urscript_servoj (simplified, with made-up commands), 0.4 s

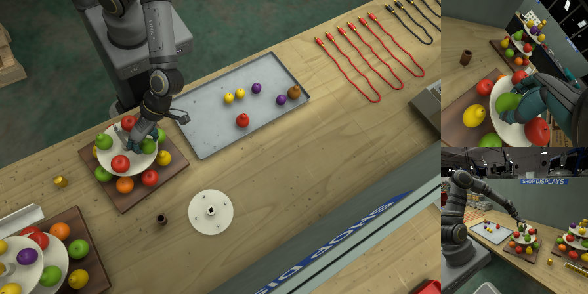R joints -33 28 -43 110 -28 41 97, 477 -130 143, 3 -1 -100, 16 -99 1, 38, tips 12 12 105, 18 63 105, 3 62 105. Torso joints 579. Base. Camera 833 -153 909, -30 24 -92, 51 86 6
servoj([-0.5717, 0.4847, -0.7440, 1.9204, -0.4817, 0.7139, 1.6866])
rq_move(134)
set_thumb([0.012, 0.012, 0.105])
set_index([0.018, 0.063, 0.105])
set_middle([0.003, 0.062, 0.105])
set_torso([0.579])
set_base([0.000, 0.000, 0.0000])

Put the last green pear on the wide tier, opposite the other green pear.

servoj([-0.5745, 0.4810, -0.7452, 1.9219, -0.4827, 0.7163, 1.6872])
rq_move(135)
set_thumb([0.012, 0.011, 0.105])
